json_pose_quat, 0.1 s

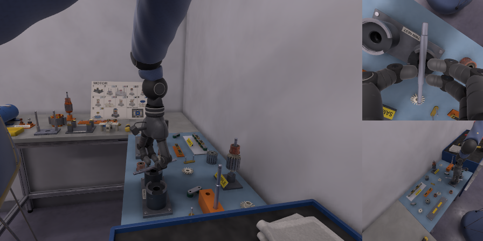R 584 -134 82, 0 0 -100, -20 98 0, 15, tips 0 -20 158, 15 17 159, -15 17 160. Base. Camera 373 -699 417, 46 84 -28, 88 -47 4
{"arm": {"position": [0.584, -0.134, 0.082], "rotation": [0.001, -0.102, 0.995, 0.001], "gripper": 0.015, "thumb": [0.000, -0.020, 0.158], "index": [0.015, 0.017, 0.159], "middle": [-0.015, 0.017, 0.160]}, "base": [0.000, 0.000, 0.000]}

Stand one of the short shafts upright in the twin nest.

{"arm": {"position": [0.584, -0.134, 0.102], "rotation": [0.001, -0.103, 0.995, 0.000], "gripper": 0.044, "thumb": [0.000, -0.035, 0.160], "index": [0.015, 0.033, 0.160], "middle": [-0.015, 0.034, 0.161]}}
